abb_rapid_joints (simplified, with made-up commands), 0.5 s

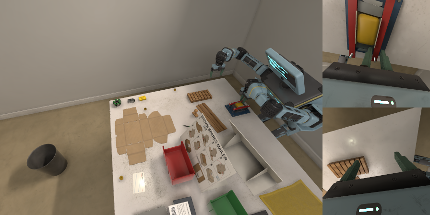R joints 151 66 -98 97 -78 104 -64, 501 -414 158, 0 0 -100, -99 -11 0, 100. L joints 143 -6 -94 102 106 -81 112, 346 -116 69, 1 -1 -100, 11 -99 1, 23. Torso joints 264. Base. Camera 1188 733 1107, -7 -65 -75, -99 15 -3
T_ROB_R: MoveAbsJ [151.3,66.5,-97.8,97.4,-77.7,104.3,-64.5], v10, fine, tool0;
T_ROB_R: g_MoveTo 99.8;
T_ROB_L: MoveAbsJ [143.3,-6.1,-93.8,101.6,105.6,-80.8,112.1], v10, fine, tool0;
T_ROB_L: g_MoveTo 23.2;
Set_torso [263.5];
Set_base [0.0,0.0,0.0];

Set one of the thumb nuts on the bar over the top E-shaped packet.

T_ROB_L: MoveAbsJ [143.8,-5.8,-93.0,101.4,106.3,-81.5,111.8], v20, fine, tool0;
